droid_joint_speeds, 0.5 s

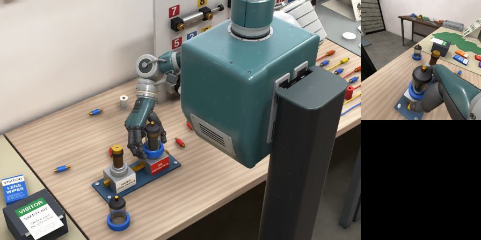R joints 48 35 -76 74 -73 72 119, 410 -76 78, -46 -3 -89, -6 100 0, 71, tips 15 4 125, 24 90 126, 7 90 126, -10 40 66, -21 39 60. Torso joints 859. Base. Camera -480 708 1136, 55 -55 -63, -71 -71 1

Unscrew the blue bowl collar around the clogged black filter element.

[-0.16, 0.23, 0.07, 0.28, -0.03, -0.49, 0.47, 0.26, 0.000, 0.000, 0.000, 0.000, 0.000, 0.000, 0.000, 0.000, 0.000, 0.000, 0.000, 0.000, 0.000, 0.000, 0.000, 0.000, 0.000, 0.000, 0.000]
